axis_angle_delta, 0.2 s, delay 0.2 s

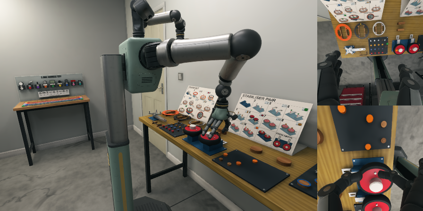R 398 -294 115, -1 0 -100, -99 -16 1, 31, tips 0 -25 129, 23 102 129, 0 23 131, -23 102 129. L 431 224 529, 0 0 -100, 0 -100 0, 126, tips 0 76 145, 23 -74 147, 0 -74 147, -23 -74 147. Base. Camera -208 -980 495, 34 91 -24, 93 -36 -3

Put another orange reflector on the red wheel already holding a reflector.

right position: 0.8 -3.9 -6.0; rotation: -0.16 -0.74 -0.66 0.4; thumb: 0.0 0.0 0.0; index: 0.0 0.0 0.0; middle: 0.0 0.0 0.0; ring: 0.0 0.0 0.0
left position: 0.0 0.0 -0.1
base: 0.0 0.0 0.0
